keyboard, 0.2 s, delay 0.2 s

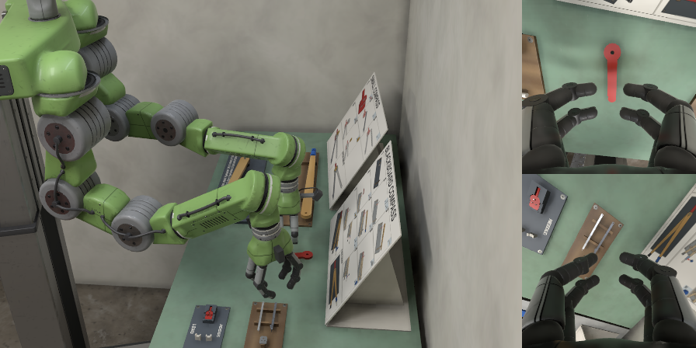R 1 913 1083, 11 99 9, 88 -14 46, 29, tips 18 -23 147, 18 22 147, -18 22 147, -18 -23 147. L 29 979 1350, -1 100 1, 1 1 -100, 32, tips 18 25 131, 18 -23 130, -18 -23 130, -18 23 130. Base. Camera 1035, -2 51 86, 100 4 0

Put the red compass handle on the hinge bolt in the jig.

R> x1 L> f3 x2
